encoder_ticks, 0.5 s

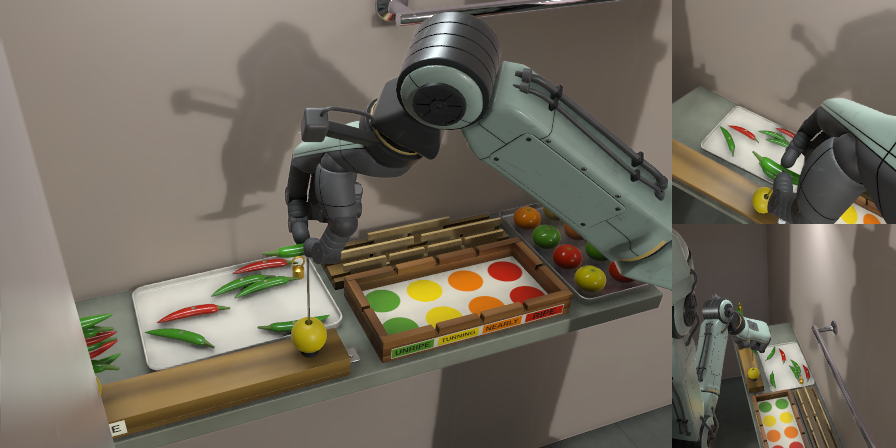R joints -29 -3 129 -23 -98 61, 490 158 867, 9 26 -96, 81 -58 -8, 1, tips 22 42 129, 24 69 131, 8 54 76, -13 52 67. Torso joints 614. Camera 167 623 1296, 43 -70 -57, -85 -53 1
1718,2018,3515,1782,933,2743,1,22,42,129,24,69,131,8,54,76,-13,52,67,614

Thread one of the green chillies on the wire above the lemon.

1720,1977,3456,1787,1035,2772,0,23,48,126,25,64,129,8,54,76,-13,52,68,614
